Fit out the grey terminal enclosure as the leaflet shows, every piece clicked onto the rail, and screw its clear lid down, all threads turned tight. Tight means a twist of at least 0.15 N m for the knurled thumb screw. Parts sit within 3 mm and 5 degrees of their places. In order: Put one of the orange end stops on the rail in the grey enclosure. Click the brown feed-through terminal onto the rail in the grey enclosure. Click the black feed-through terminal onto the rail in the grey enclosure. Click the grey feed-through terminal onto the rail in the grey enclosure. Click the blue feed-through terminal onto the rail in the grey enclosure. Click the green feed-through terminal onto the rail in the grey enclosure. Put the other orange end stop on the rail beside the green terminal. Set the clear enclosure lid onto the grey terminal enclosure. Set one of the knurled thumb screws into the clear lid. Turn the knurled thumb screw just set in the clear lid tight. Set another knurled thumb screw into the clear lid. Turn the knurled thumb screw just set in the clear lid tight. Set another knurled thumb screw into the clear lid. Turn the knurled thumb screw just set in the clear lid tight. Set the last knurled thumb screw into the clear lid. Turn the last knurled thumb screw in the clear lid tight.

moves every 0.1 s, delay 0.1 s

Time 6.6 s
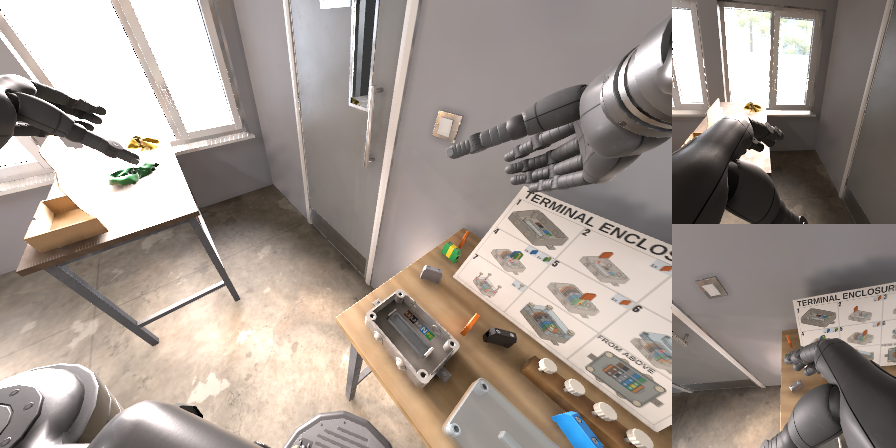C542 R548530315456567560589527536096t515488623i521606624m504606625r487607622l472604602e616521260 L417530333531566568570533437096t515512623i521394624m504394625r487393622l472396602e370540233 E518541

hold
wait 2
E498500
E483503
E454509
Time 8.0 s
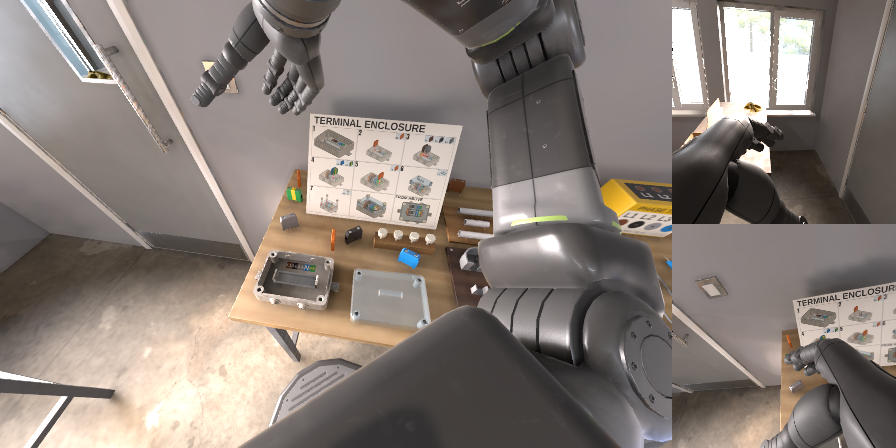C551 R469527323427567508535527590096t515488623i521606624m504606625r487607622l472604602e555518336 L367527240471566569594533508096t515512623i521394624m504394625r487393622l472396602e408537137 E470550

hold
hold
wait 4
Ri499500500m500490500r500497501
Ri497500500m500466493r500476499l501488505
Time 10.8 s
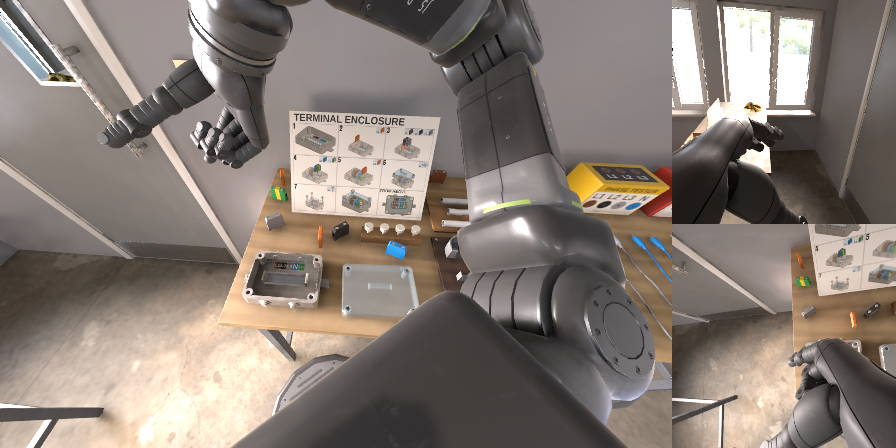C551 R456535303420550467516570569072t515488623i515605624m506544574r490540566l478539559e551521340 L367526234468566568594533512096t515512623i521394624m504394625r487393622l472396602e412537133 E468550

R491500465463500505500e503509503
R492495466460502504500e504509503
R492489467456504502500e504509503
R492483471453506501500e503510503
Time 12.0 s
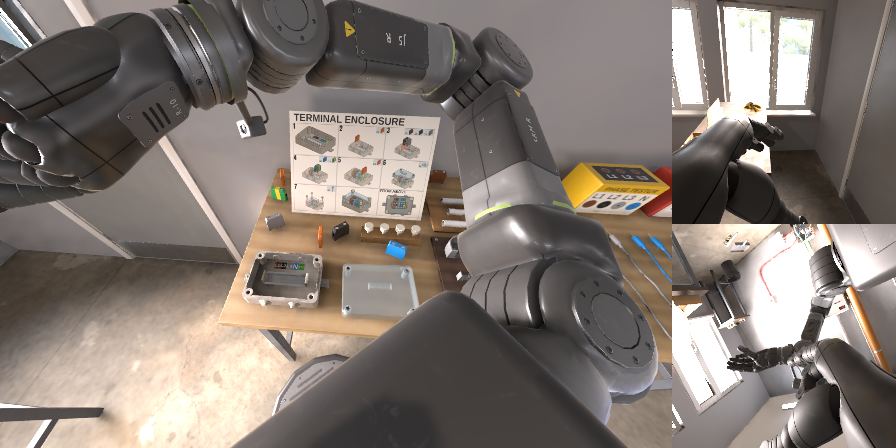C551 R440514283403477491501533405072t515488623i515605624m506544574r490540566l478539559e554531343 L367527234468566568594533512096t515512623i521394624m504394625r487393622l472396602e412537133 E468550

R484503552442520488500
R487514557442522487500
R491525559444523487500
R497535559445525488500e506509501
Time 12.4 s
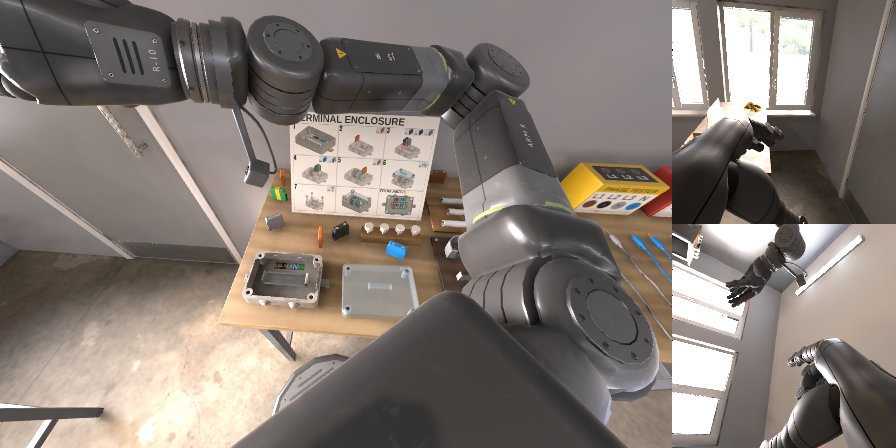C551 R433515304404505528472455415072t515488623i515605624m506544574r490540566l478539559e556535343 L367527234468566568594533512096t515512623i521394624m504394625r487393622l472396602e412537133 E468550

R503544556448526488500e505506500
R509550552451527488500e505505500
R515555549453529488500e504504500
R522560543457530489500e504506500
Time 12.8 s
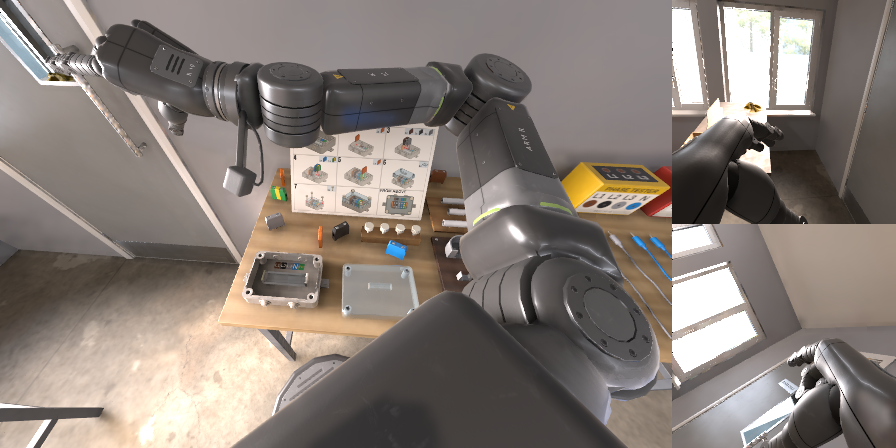C551 R434534327422549540441421482072t515488623i515605624m506544574r490540566l478539559e558538344 L367526234468566568594533512096t515512623i521394624m504394625r487393622l472396602e412537133 E468550

R528561536461531489500e504504500
R533560528465530489500e505504500
R538557523469531488500e504503500
R541553517473530488500e504503500
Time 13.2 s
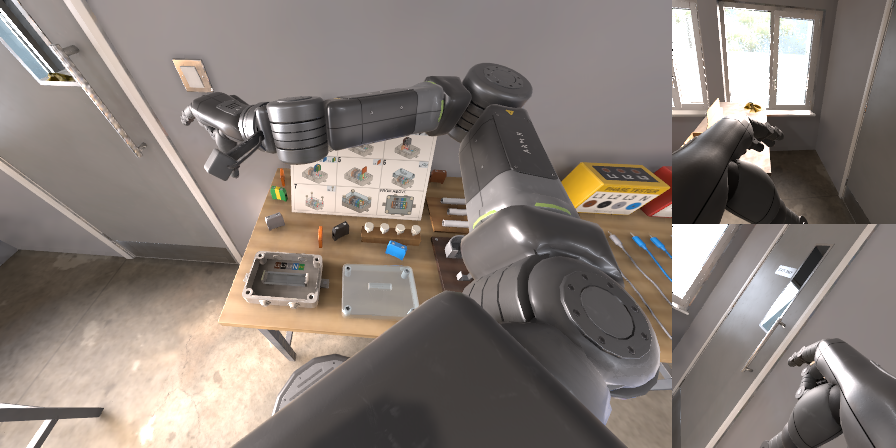C551 R446560342448580530438441551072t515488623i515605624m506544574r490540566l478539559e561540344 L367526234468566568594533512096t515512623i521394624m504394625r487393622l472396602e412537133 E468550

R542549512477529487500e502501500
R542542507481527488500e502502500
R541537503484525488500e501503500
R540530501487523488500e501501500
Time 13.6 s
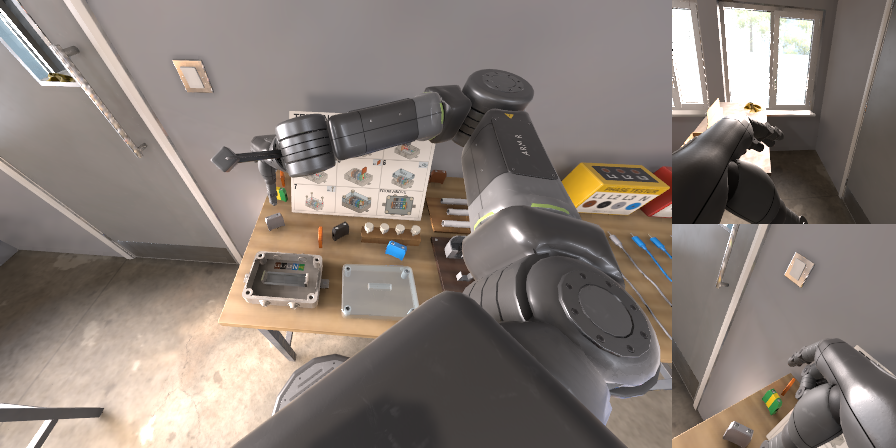C551 R464582346472595516460473588072t515488623i515605624m506544574r490540566l478539559e562542343 L367527234468566568594533512096t515512623i521394624m504394625r487393622l472396602e412537133 E468550

R537525500489520489500e503502500
R533520499491517490500e501501499
R528516498493514491500
R523512497495512492500
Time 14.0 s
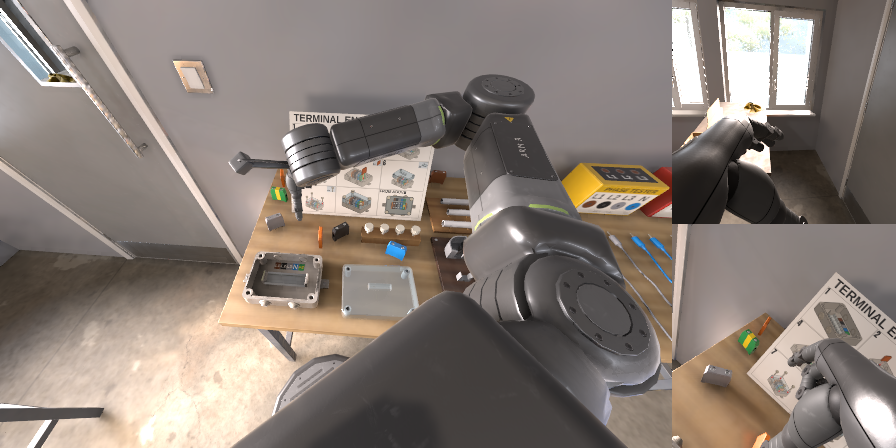C551 R480593346490599505486493599072t515488623i515605624m506544574r490540566l478539559e564543343 L367526234468566568594533512096t515512623i521394624m504394625r487393622l472396602e412537133 E468550

R518507498497509494500
R513506498498506495500
R508503500499503497500
hold
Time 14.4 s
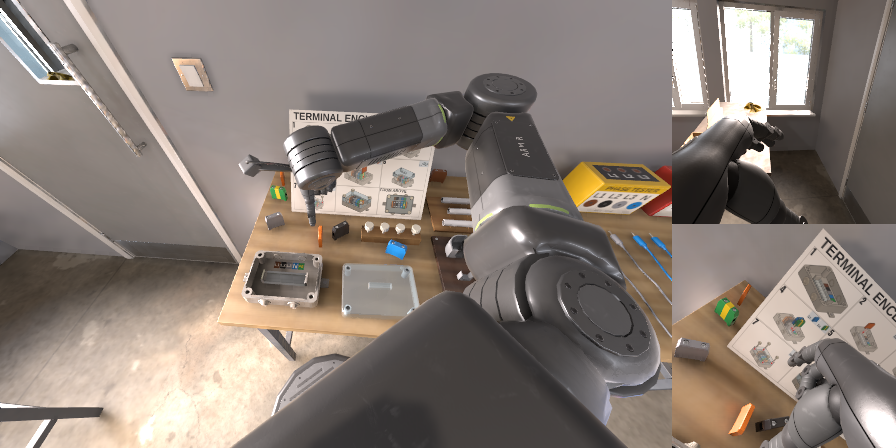C551 R488596344499600501499499600072t515488623i515605624m506544574r490540566l478539559e564543343 L367526233468566568594533512096t515512623i521394624m504394625r487393622l472396602e412537133 E468550

hold
hold
hold
hold
R500500502
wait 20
R502514503499501500500t500505502i500490502
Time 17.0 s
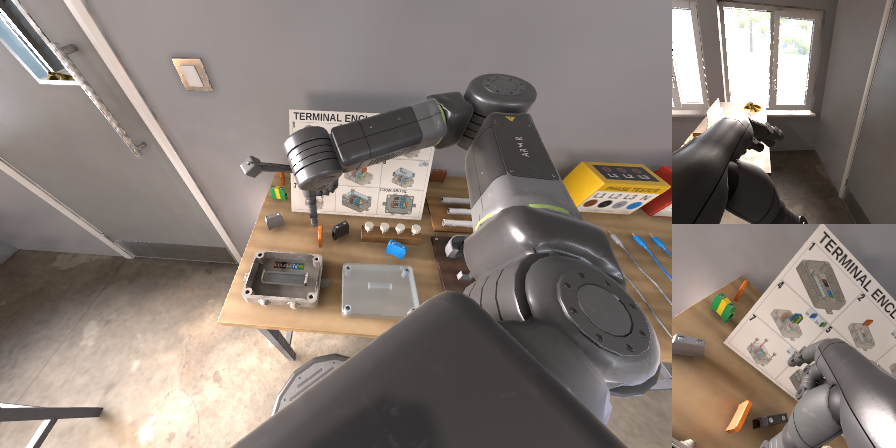C551 R489597344500600500500500600072t515488623i515605624m506544574r490540566l478539559e564543343 L367526233468566568594533512096t515512623i521394624m504394625r487393622l472396602e412537133 E468550

R504529505t500510502i500484502
R505541505t500511501
R503540503t500512500i500495500e499518500
R502527501t500502500e498511500
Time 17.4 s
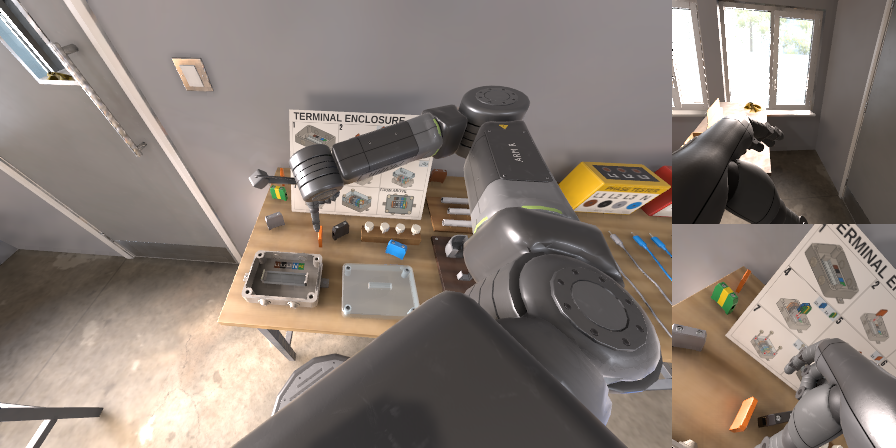C551 R490606345500600500501500600056t515497625i515591626m506544574r490540566l478539559e565548343 L367526233468566568594533512096t515512623i521394624m504394625r487393622l472396602e412537133 E468550

Rt500516501i501482500m500500499r500500498l501500499e499502500
Rt500502500i500499500m500499500r500501500l501500500
Rt500515500i500487500m500500499r500500499l500500499
Rt500496499i500509499m500500501r500500501l500500501
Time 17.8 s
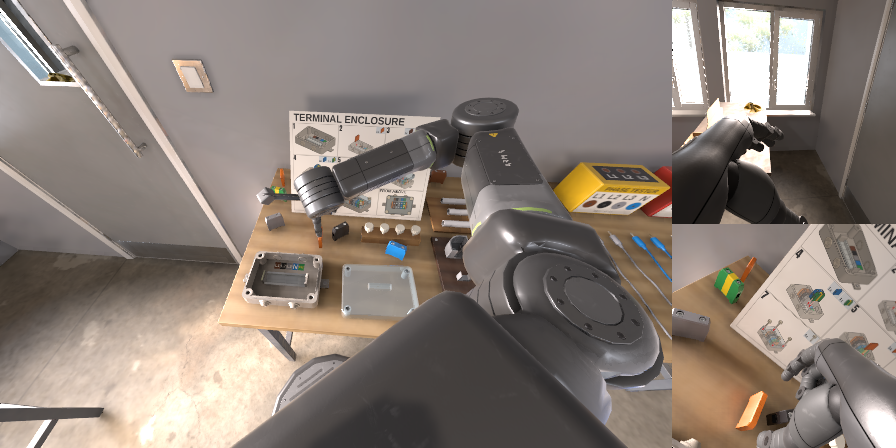C551 R490614345500600500501500600038t515509625i516580626m506544574r490540565l479539559e564552343 L367526234468566568594533512096t515512623i521394624m504394625r487393622l472396602e412537133 E468550

R500507502t500499499i500501499
R499519502t500497499
R499528501
R499529501
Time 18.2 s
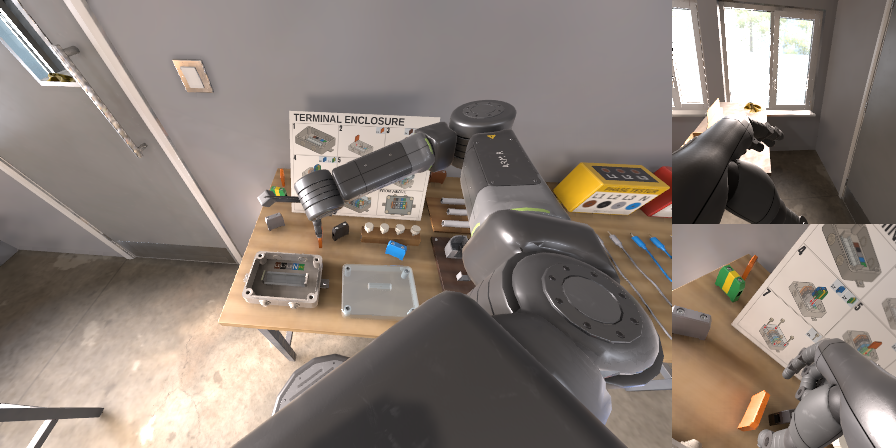C551 R490617345500600500501500600041t515508624i515585625m506544574r490540566l479539560e564553344 L367526234468566568594533512096t515512623i521394624m504394625r487393622l472396602e412537133 E468550

R500524501
R501518501
R500511501
R500505500
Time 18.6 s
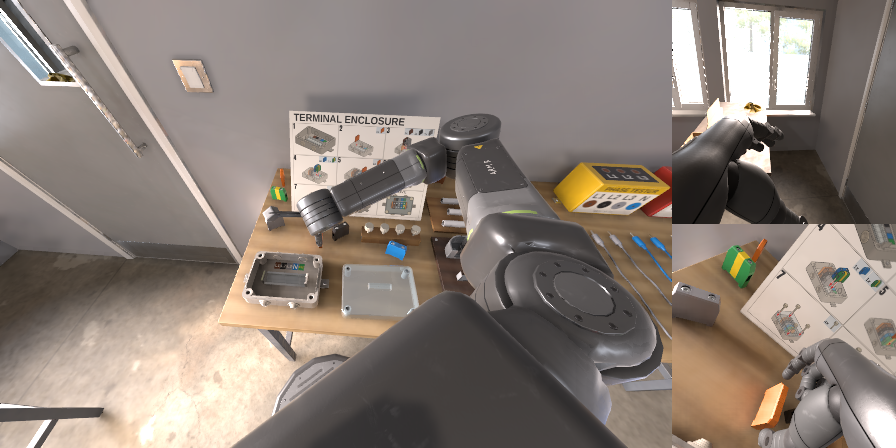C551 R490628345500600500501500600040t515509624i515584625m506544574r490540566l479539560e563559343 L367526234468566568594533512096t515512623i521394624m504394625r487393622l472396602e412537133 E468550

hold
hold
hold
Rt500506500i500494500
hold
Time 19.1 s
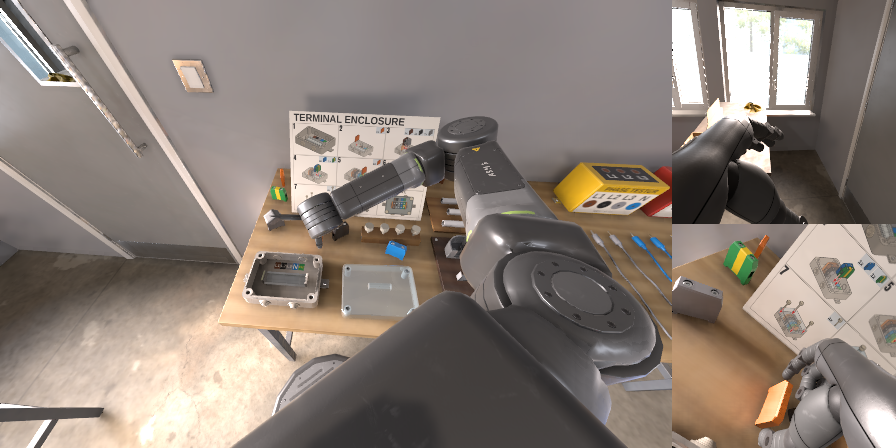C551 R490629345500600500501500600040t515509624i515584625m506544574r490540566l479539560e562560344 L367526234468566568594533512096t515512623i521394624m504394625r487393622l472396602e412537133 E468550

Rt500506500
Rt500504500i500495500
Rt500503500i500495500
Rt500503500
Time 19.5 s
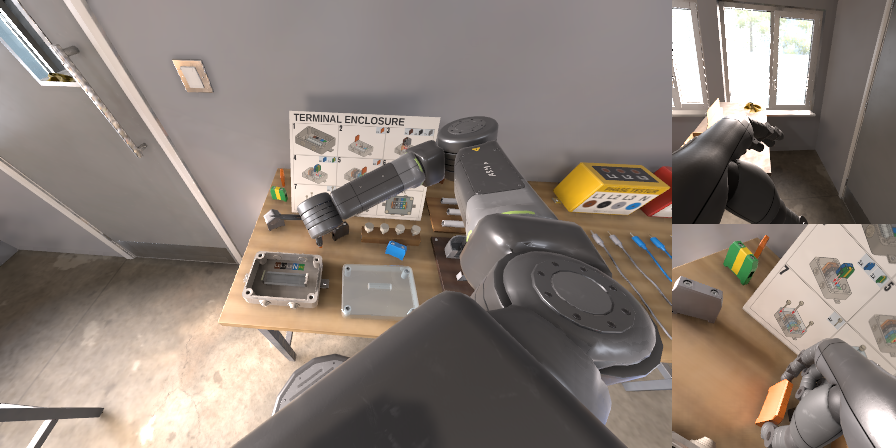C551 R490629345500600500501500600030t515515624i515577625m506544574r490540566l479539560e562560344 L367526234468566568594533512096t515512623i521394624m504394625r487393622l472396602e412537133 E468550

Rt500502500i500498500
Rt501510499i501492499m500500498r500500498l500500498
Rt501517497i501485497m500500497r500500497
Rt501518497i501482497m500500497l501500497
R500492501t501519497i502480496m500500497r500500497l501501497e501493501
R500477502m500500497r500500497e503485501
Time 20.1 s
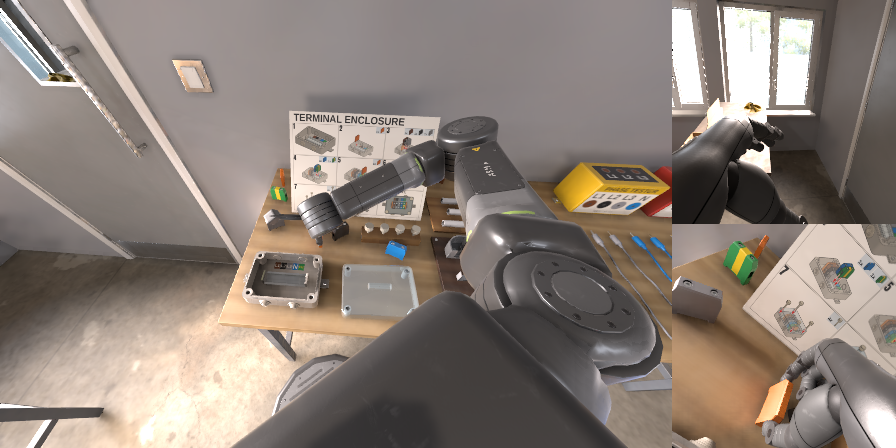C551 R490629345500600500501500600027t515518624i515575625m506544571r490540564l479539557e562560343 L367526234468566568594533512096t515512623i521394624m504394625r487393622l472396602e412537133 E468550

R494462496m500500497r500500497l500500498e495480502
R483454484500501500500t501519496m500500497r500500497l500500498e481480505
R470458472500502500500e457483506
R460470463500503500500m500500497r500500497l500501498e439478505
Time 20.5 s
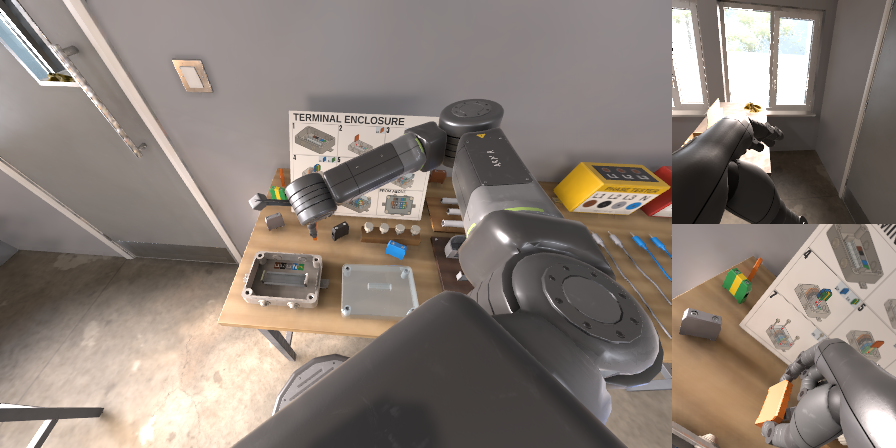C551 R485613341500600500502500600027t515517624i515575625m506544568r491540560l479540554e559553344 L367526234468566568594533512096t515512623i521394624m504394625r487393622l472396602e412537133 E468550

R455485458499503500500e425466498 Le501499500
R453496456500503500500m500500497r500501498l500501498e421463490
R457505459e424472481
R463511463500502500500e436490480
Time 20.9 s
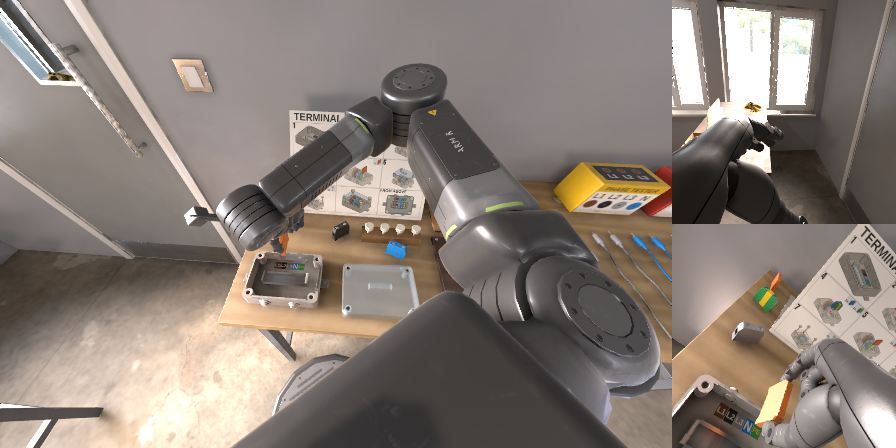C551 R468608323500600500506500600027t515518624i515575625m506544565r491540558l479541552e531540344 L367526233468566568594533512096t515512623i521394624m504394625r487393622l472396602e413536133 E468550

R474511474499502500500m500501498r499501499l500501499e457502485
R489507489
R498501499
Rr500502499
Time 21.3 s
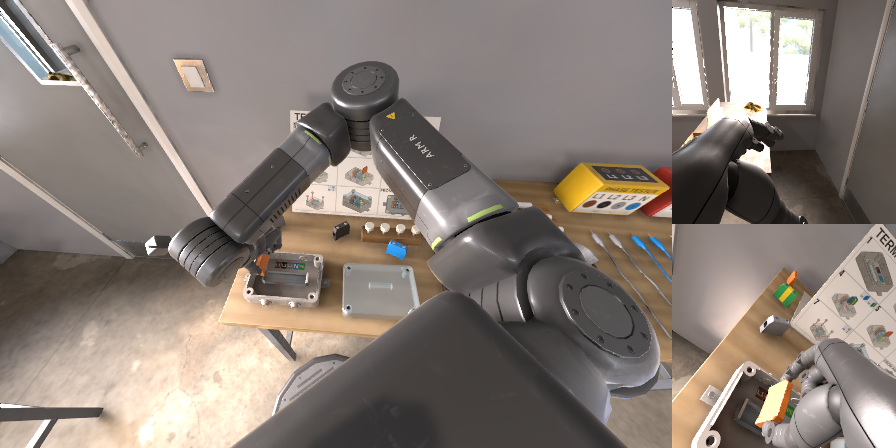C551 R459611314500600500508500600027t515518624i515575625m506545563r490541557l478542551e513539338 L367526234468566568594533512096t515512623i521394624m504394625r487393622l472396602e413537134 E468550

hold
R500501501
R499508500
R499516499
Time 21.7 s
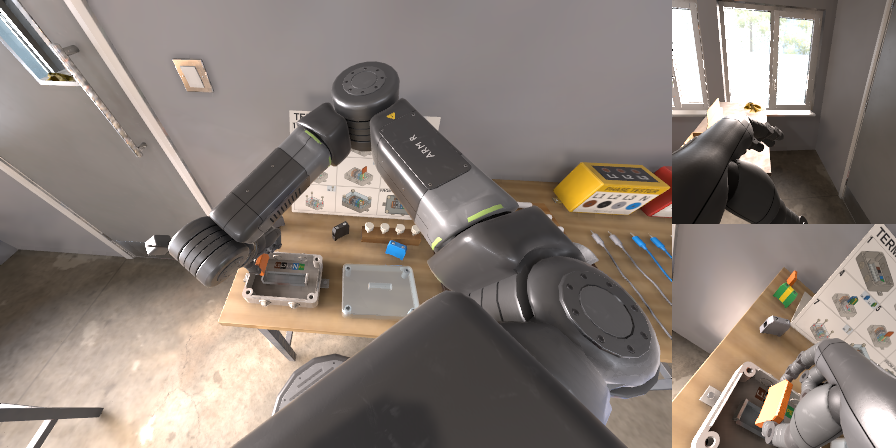C551 R458612314500600500508500600027t515518624i515575625m506545562r490543556l478542551e513539338 L367526234468566568594533512096t515512623i521394624m504394625r487393622l472396602e413537133 E468550

R500521500
R500522502
R500520502
R500518502
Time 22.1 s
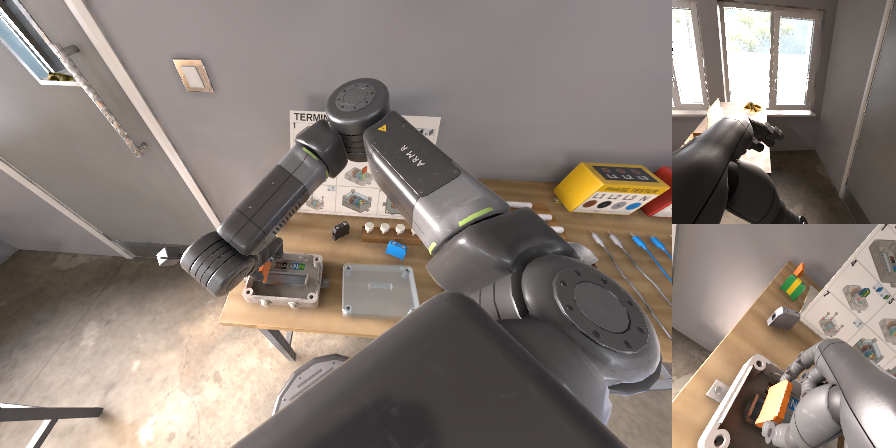C551 R458620314500600500508500600027t515518624i515575625m506545562r490543556l478542551e511544338 L367526234468566568594533512096t515512623i521394624m504394625r487393622l472396602e413537133 E468550

R499513501
R499509500
R499505499
R499503499
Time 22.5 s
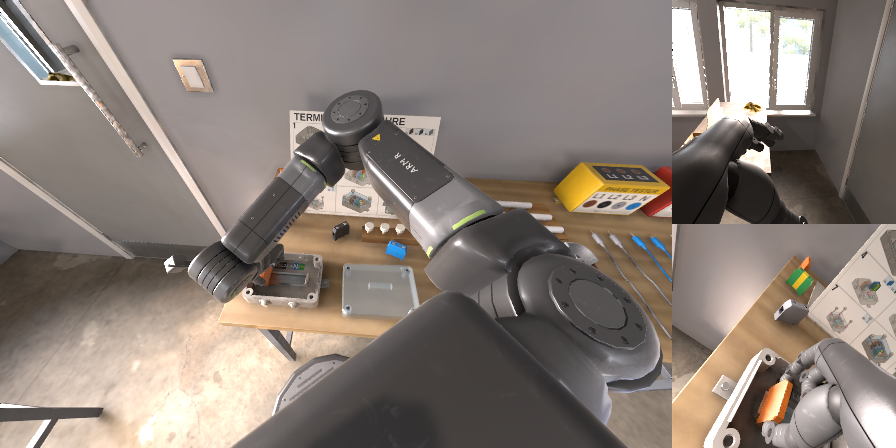C551 R457625314500600500508500600027t515518624i515575625m506545562r490543556l478542551e510548338 L367526234468566568594533512096t515512623i521394624m504394625r487393622l472396602e413537133 E468550

R500502500
R500502501
hold
R501501501
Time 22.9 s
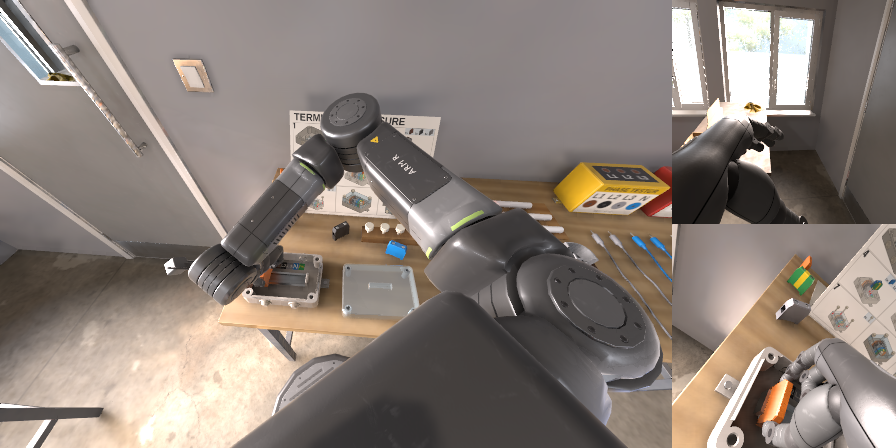C551 R457626314500600500508500600027t515518624i515575625m506545562r490543556l478542551e509549337 L367526234468566568594533512096t515512623i521394624m504394625r487393622l472396602e413537133 E468550

hold
hold
hold
R501502501t503525494i503475493
R501503502t503527494i503473493
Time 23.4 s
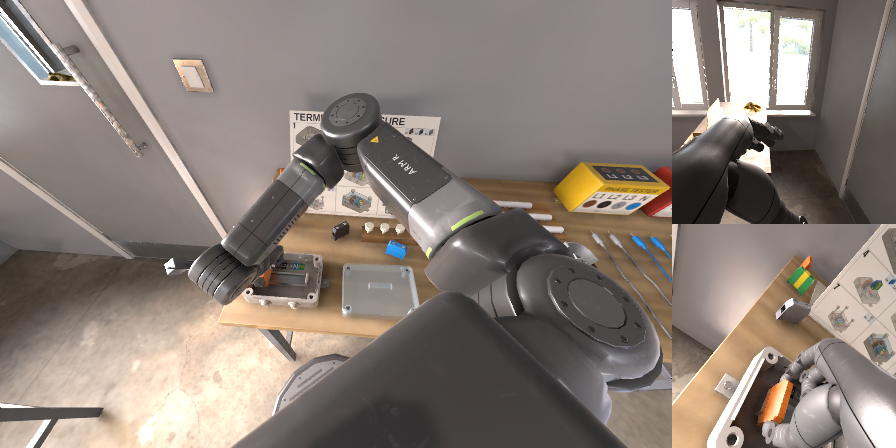C551 R457626314500600500508500600027t515518624i515575625m506545562r490543556l478542551e509549337 L367526234468566568594533512096t515512623i521394624m504394625r487393622l472396602e413537133 E468550

R501505502t503527493e498500499
R501507501
R501509501
R501511501
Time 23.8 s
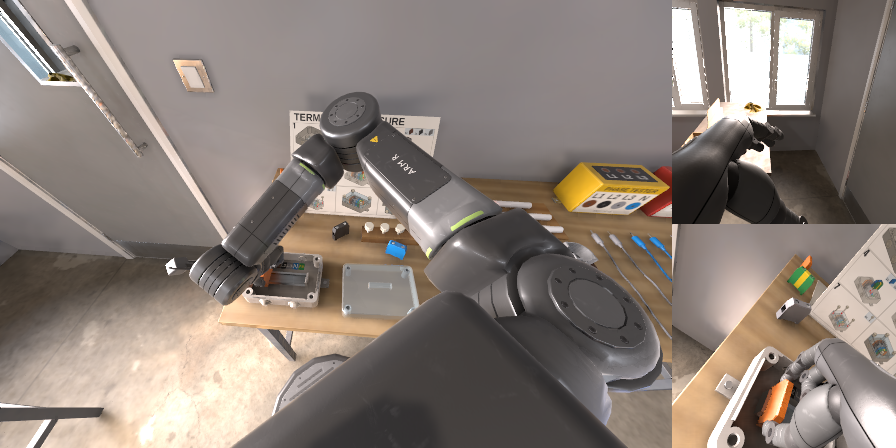C551 R457627314499600500508500600027t515518624i515575625m506545562r490543556l478542551e509549338 L367526234468566568594533512096t515512623i521394624m504394625r487393622l472396602e413537134 E468550

R501511501
hold
hold
hold
R501504501
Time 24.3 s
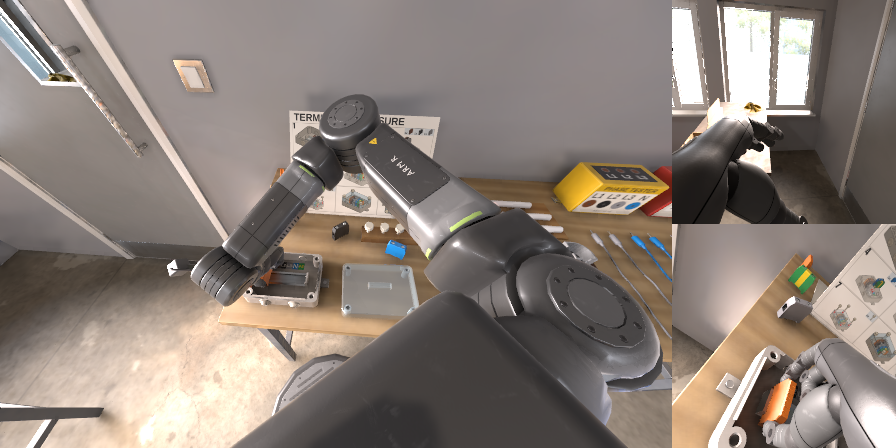C551 R457628314499600500508500600027t514518624i515574625m506545562r490543556l478542551e509550338 L367526234468566568594533512096t515512623i521394624m504394625r487393622l472396602e412537134 E468550

R501501501
R501498501
R501496501
R501496501
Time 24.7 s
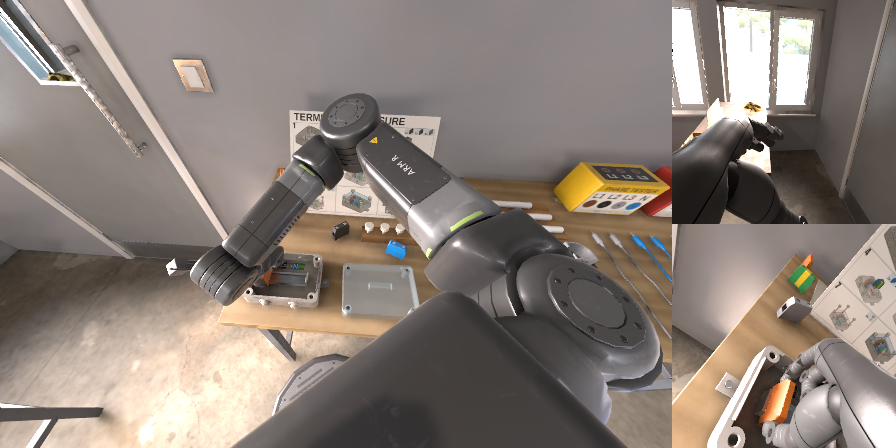C551 R457627314500600500508500600027t515518624i515574625m506545562r490543556l478542551e509549337 L367526234468566568594533512096t515512623i521394624m504394625r487393622l472396602e413537133 E468550

hold
hold
R500496501
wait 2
Rt501514498i501486498
R500497501t500501500i500501500
R500498501t500499500
Rt500499500i500502500
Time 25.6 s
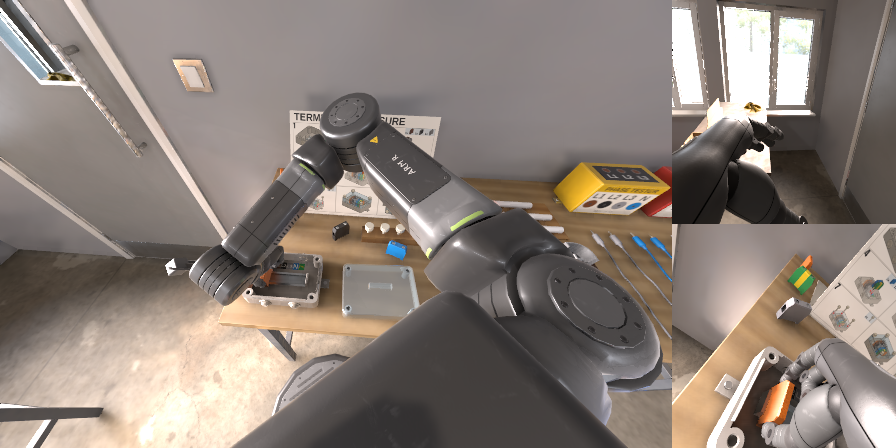C551 R457627314500600500508500600029t515516624i515575626m506545562r490543556l478542551e509549337 L367526234468566568594533512096t515512623i521394624m504394625r487393622l472396602e413537133 E468550

Rt500499500i500502500
R502496500t500498500i500502500
R502479500t500492500i500507500m500499504r500498504l500499503
R504460498500497499500t500489500i500512500m500499506r500499504e506472500
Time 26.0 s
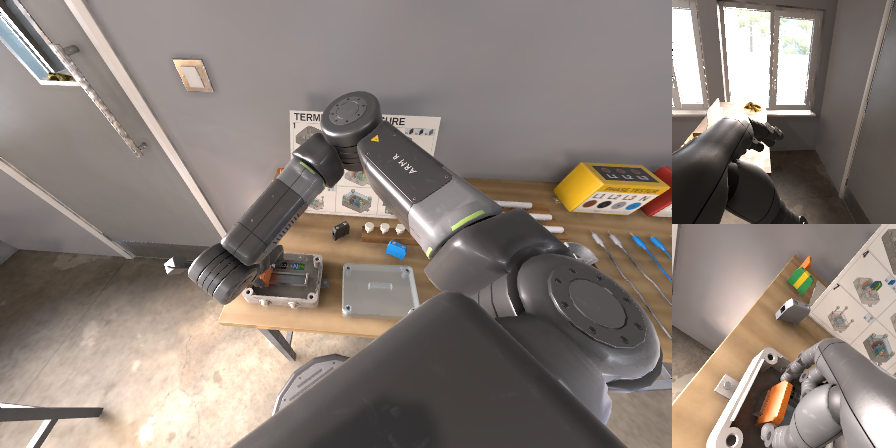C551 R457625314500600500508500600032t515514624i515578626m506545562r490543556l478542551e509548337 L367526234468566568594533512096t515512623i521394624m504394625r487393622l472396602e413537133 E468550

R514449488500489497500m500500507r500498507l501498506e511464501
R525447478500481495500m500500506l500499503e515458499
R535451472500477493500t501499500m500500506r500500503l500500503e518448495
R541455474501477493500r500500502l500500502e523440490
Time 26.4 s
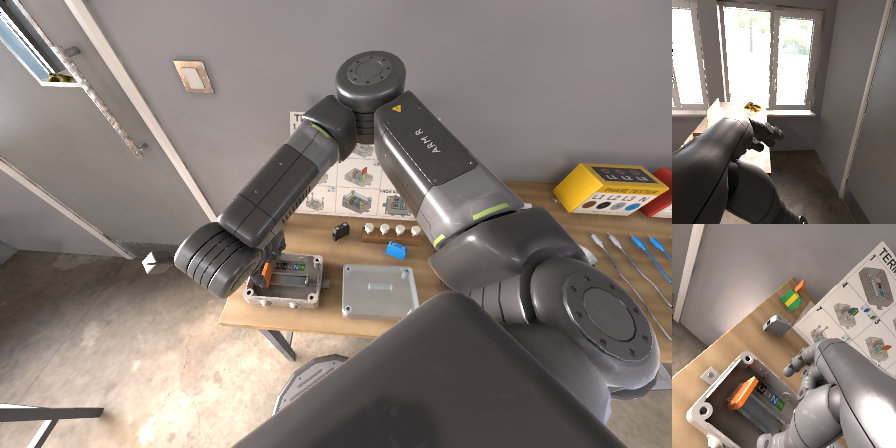C551 R464605308504600501490500599048t515504624i515589626m506544571r490541563l478540556e514535338 L367527234468566568594533512096t515512623i521394624m504394625r487393622l472396602e413537133 E468550

R548462486501477493500r500500502e540446492
R543475497501481494500e544467498
R525489503r500500502l501500501e528487501
hold
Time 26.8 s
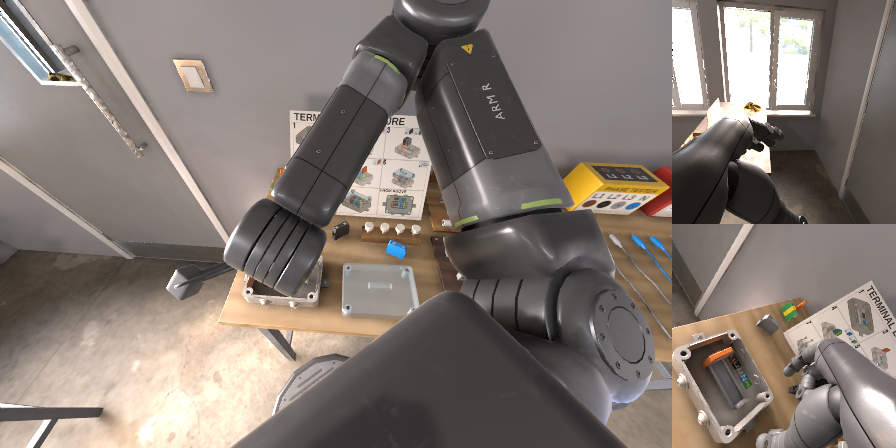C551 R481591303511599505462499592047t515504624i515589626m506544574r490541565l478540558e528515336 L367526234468566568594533512096t515512623i521394624m504394625r487393622l472396602e412537134 E468550

R499500502499500499500
Rl500499501
hold
R503500510499499499500
